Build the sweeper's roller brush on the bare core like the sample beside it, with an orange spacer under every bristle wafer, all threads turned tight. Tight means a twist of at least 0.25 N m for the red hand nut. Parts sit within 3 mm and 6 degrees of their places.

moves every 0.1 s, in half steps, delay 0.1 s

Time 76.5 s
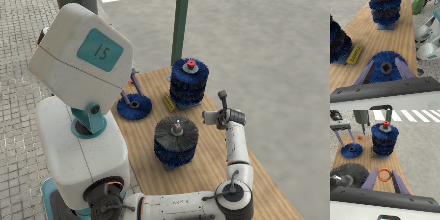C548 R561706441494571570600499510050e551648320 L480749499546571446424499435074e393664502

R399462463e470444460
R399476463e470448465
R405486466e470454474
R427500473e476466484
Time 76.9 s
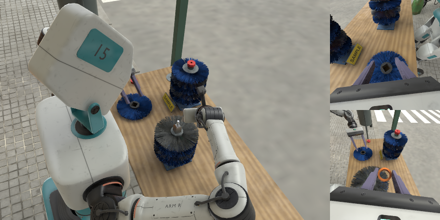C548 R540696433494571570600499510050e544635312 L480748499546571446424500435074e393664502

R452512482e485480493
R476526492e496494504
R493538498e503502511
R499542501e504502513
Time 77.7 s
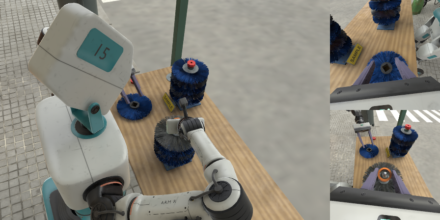C548 R528705429493571570599500510050e541630312 L480749499546571446424500435074e393664502

hold
R501510499
R501520499
R500530500e501498513
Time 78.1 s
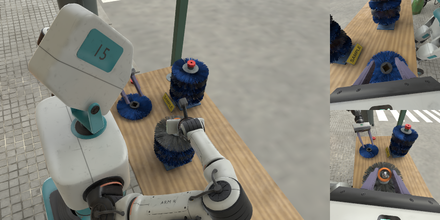C548 R528706429493571570599500510050e541630313 L480749499546571446424500435074e393664502

R500534500e499494520
R500534500e499494520
R500530500500500500522
R500520500
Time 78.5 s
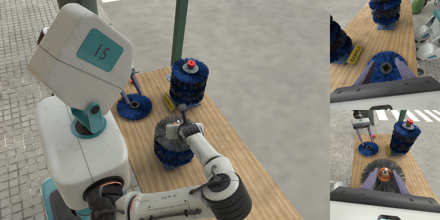C548 R528713429493571570599500510050e541629316 L480749499546571446424500435074e393664502

hold
hold
hold
hold
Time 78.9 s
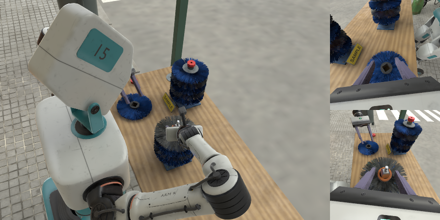C548 R528716429493571570599500510072e541629318 L480749499546571446424500435074e393664502

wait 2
R503488483 L500520500
R505476465500498500500 L500540500
R514470448500496500500 L499546499
R524470438500494500500 L499540499500500500460
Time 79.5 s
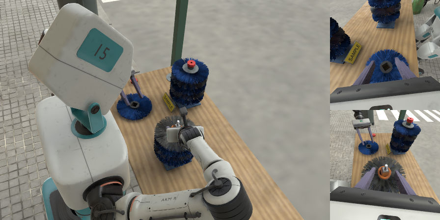C548 R529713425493571570599500511072e542631311 L480753499546571446424500435074e394667502

R543478440500490500500 L500524500501500499460
R565490449499488501500 L500508500501500499460
R587506461499484501500
R603520472500482500500
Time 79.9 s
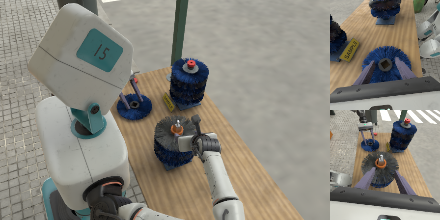C548 R538708413488571570599500517072e543646292 L480759499546571446424500435074e394671503

R610532479500482500500 L500500500500500500460
R608538483501484499500 L500500500500500500490
R597546488500486497500e522534535 L500500500500500500490
R581552492500488497500 L500500500500500500490
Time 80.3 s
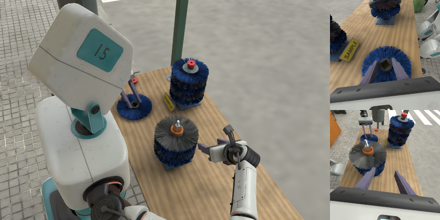C548 R561714407478570568595501530072e548659292 L480759499546571446424500435050e394671503

R552550494
R527542496499498499500
R510522499 L500500500
hold
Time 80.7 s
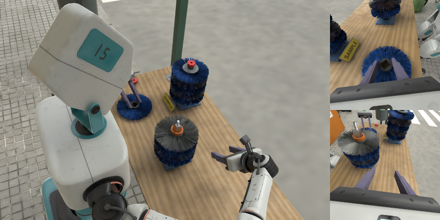C548 R574725406474571566593501536072e551666299 L480759499546571447424500435050e394671503

R500502500
hold
R500500500
hold
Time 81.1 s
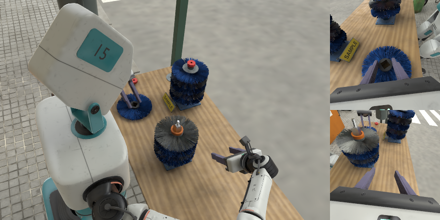C548 R574726406475571566593500536072e551666299 L480759499546571446424500435050e394671503

hold
L500478500
L501454499500502500500
L504424493500508500500
L510402485499510501500
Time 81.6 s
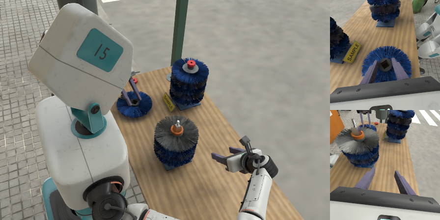C548 R574726406475571566593500536072e551666299 L480752499546571446423500436050e394667502

L518392472500514500500
L525392460499518499500
L532396450499520499500
L536402442497520500500
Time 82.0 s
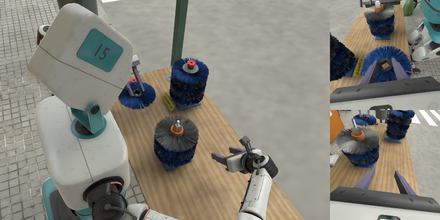C548 R574726406475571566593500536072e551666299 L485728492539571441416500445050e392661501

L537410443497518500500e535614522
L537420446499518499500
L538422444499518499500
L541422439500520500500
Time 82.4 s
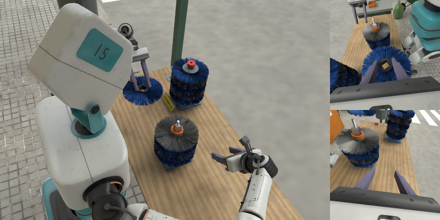C548 R574726406475571566593500536072e551666299 L493709479530571436409500458050e401682505

L544424430500522500500
L550428422499522499500e623504505
L556436414499524499500e609476502
L560448410499524499500e608462494
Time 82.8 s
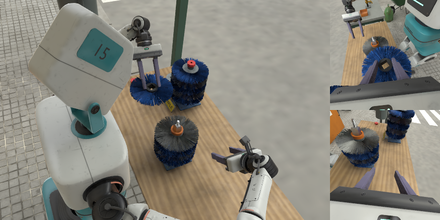C548 R574726406475571566593500536072e551666299 L503693463518571432403500474050e428691507

L563464407499524499500e605474483
L565484403497522497500
L565500403499520499500
L563510404499520499500
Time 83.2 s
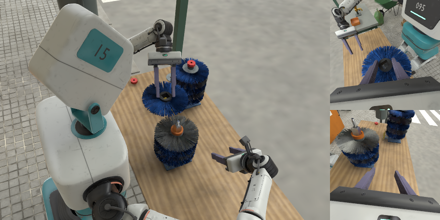C548 R574726406475571566593500536072e551666299 L517687442505571430400499492050e453685503

L555518415499518499500
L541522439499512499500
L526526464499508499500
L510536485
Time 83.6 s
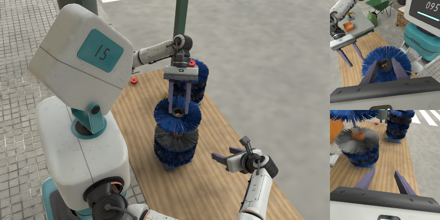C548 R574726406475571566593500536072e551666299 L528691426496571430400499505050e470686493

L503542497
L499542501
L499532501
hold
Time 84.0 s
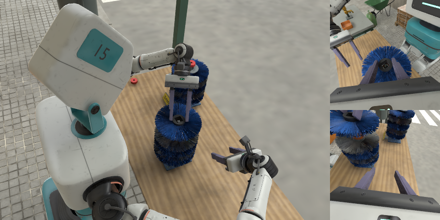C548 R574726406475571566593500536072e551666299 L528700424496571429400500506050e470690492

L500502500
hold
hold
L501508501
L501516501
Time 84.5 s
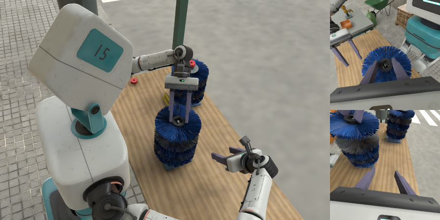C548 R574726406475571566593500536072e551666299 L528701424496571429400500505050e469691493

L500520500
L500522500
L500524500
L500522500500500500521
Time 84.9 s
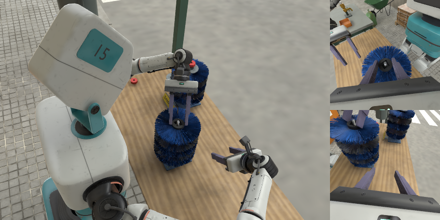C548 R574726406475571566593500536072e551666299 L528706425496571429400500505050e468694493

L500512500
L500504500
hold
hold
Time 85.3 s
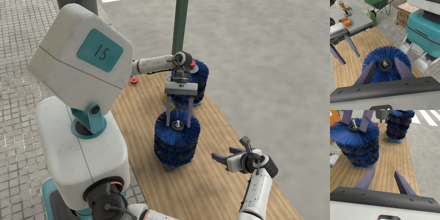C548 R574726406475571566593500536072e551666299 L528709425496571429400500505071e468695493

hold
L500484514
L501468533500498500500
L496466554500494500500
L488472572500486500500
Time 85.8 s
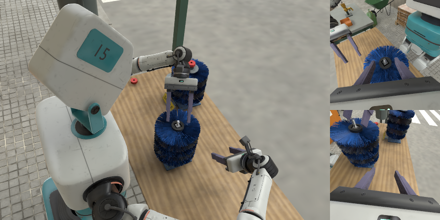C548 R574726406475571566593500536072e551666299 L528704429497571429400500504071e467693494

L476492591500476500500
L466514604500466500482
L459532608500462500500
L458540606500460500500
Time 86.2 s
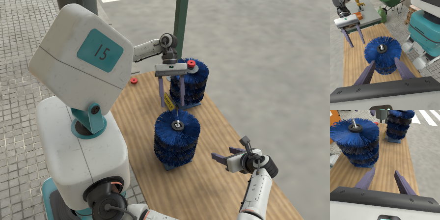C548 R574726406475571566593500536072e551666299 L523704450512571430401500483071e452692502

L457544606500460500500
L458544606500460500500
L458546606501458501500
L456546608501458501500
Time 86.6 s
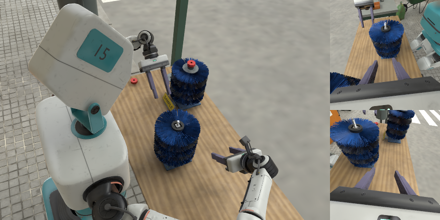C548 R574726406475571566593500536072e551666299 L513714474533570437412500453053e424692507

L456544608500458500500
L456544608500458500500
L457544609501460501500
L460546609501458501500
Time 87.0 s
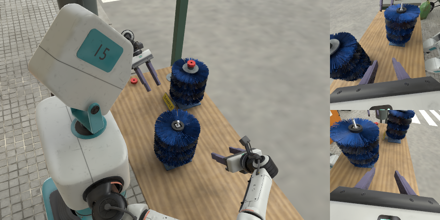C548 R574726406475571566593500536072e551666299 L503724498551570451431500428053e400680505

L474546612500454500500
L493548614500452500500
L517548614501450501500
L537548609501448501500
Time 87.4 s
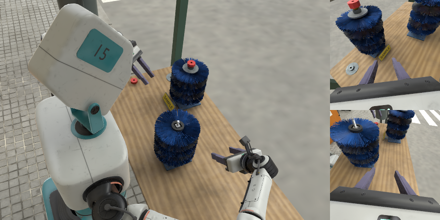C548 R574726406475571566593500536072e551666299 L499734523565570471460500408053e394670502

L558544602500448500500
L572540597500448500500e551574513
L582538590503450500500
L591534585503452500500
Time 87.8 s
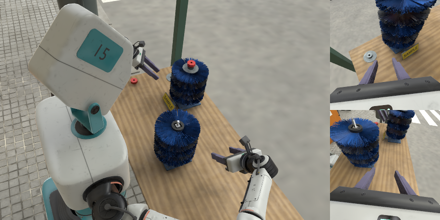C548 R574726406475571566593500536072e551666299 L512744546571571498498499400053e401683505

L593532575500454500500
L590526566501458499500
L571518549503468500500
L550510530503480500500
